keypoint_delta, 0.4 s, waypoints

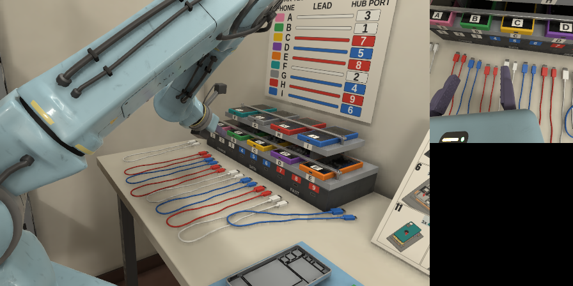R 23 255 789, 56 58 60, 77 -10 -63, 72. Base. Camera 1213, 1 34 94, 100 -3 0

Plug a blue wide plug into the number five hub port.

R522500472546492485507511448 B500500500
